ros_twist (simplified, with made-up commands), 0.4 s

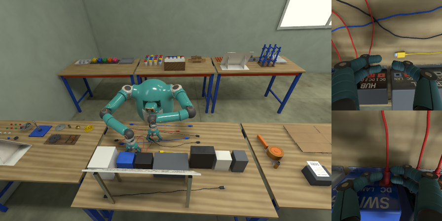R 531 -116 893, 4 -1 -100, -9 100 -1, 15, tips 0 -17 128, 12 15 129, -12 15 129. L 450 50 960, 5 0 -100, 10 100 0, 19, tips 0 19 129, 12 -18 131, -12 -18 130. Base. Camera 1285 230 1966, -78 -7 -63, -5 100 -4

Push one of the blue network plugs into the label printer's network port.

right_twist: {linear: {x: -0.074, y: -0.004, z: 0.082}, angular: {x: 0.00, y: 0.00, z: 0.00}}
right_gripper: {position: 0.019}
right_thumb: {thumb_x: 0.000, thumb_y: 0.000, thumb_z: 0.000}
right_index: {index_x: 0.000, index_y: 0.000, index_z: 0.000}
right_middle: {middle_x: 0.000, middle_y: 0.000, middle_z: 0.000}
left_twist: {linear: {x: 0.000, y: 0.000, z: 0.000}, angular: {x: 0.00, y: 0.00, z: 0.00}}
left_gripper: {position: 0.020}
left_thumb: {thumb_x: 0.000, thumb_y: 0.000, thumb_z: 0.000}
left_index: {index_x: 0.000, index_y: 0.000, index_z: 0.000}
left_middle: {middle_x: 0.000, middle_y: 0.000, middle_z: 0.000}
cmd_vel: {linear: {x: 0.000, y: 0.000}, angular: {z: 0.000}}
